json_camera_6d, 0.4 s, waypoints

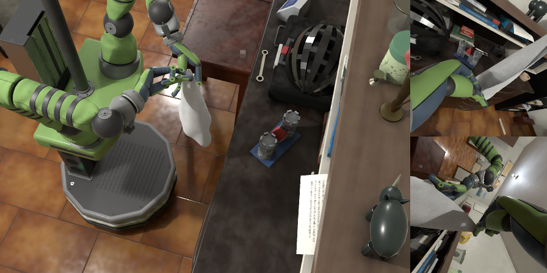R -47 -154 1224, 97 -16 20, -24 -86 45, 0, tips 16 44 145, 14 53 145, 6 33 70. L -76 -135 1411, -22 97 13, -97 -20 -14, 11, tips 17 -23 147, 15 -65 144, 5 -34 83. Camera 2548, 1 -48 -88
{"right": {"position": [-0.047, -0.154, 1.224], "rotation": [-0.100, 0.484, 0.869, -0.235, -0.860, 0.452], "gripper": 0.000, "thumb": [0.016, 0.044, 0.145], "index": [0.014, 0.053, 0.145], "middle": [0.006, 0.033, 0.070]}, "left": {"position": [-0.076, -0.135, 1.411], "rotation": [0.112, 0.154, -0.982, -0.970, -0.199, -0.142], "gripper": 0.011, "thumb": [0.017, -0.023, 0.147], "index": [0.015, -0.065, 0.144], "middle": [0.005, -0.034, 0.083]}}

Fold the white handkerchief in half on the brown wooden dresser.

{"right": {"position": [-0.047, -0.154, 1.224], "rotation": [-0.099, 0.484, 0.869, -0.237, -0.860, 0.452], "gripper": 0.000, "thumb": [0.019, 0.075, 0.137], "index": [0.021, 0.020, 0.127], "middle": [0.007, 0.033, 0.068]}, "left": {"position": [-0.078, -0.122, 1.410], "rotation": [0.112, 0.151, -0.982, -0.970, -0.198, -0.141], "gripper": 0.011, "thumb": [0.015, -0.017, 0.145], "index": [0.015, -0.064, 0.144], "middle": [0.005, -0.034, 0.083]}}
